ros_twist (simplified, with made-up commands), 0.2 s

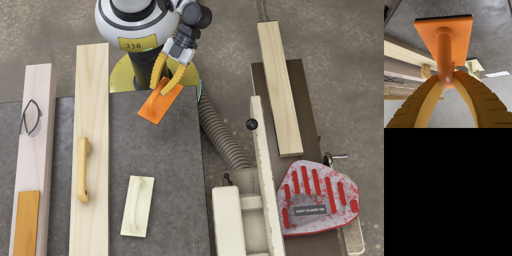R 510 89 1014, 60 -54 -59, 56 81 -17, 17. Camera 1313 209 2349, -44 -2 -90, 7 100 -5

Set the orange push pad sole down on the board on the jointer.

twist: {linear: {x: -0.037, y: 0.232, z: 0.046}, angular: {x: 0.00, y: 0.01, z: 0.31}}
gripper: {position: 0.010}
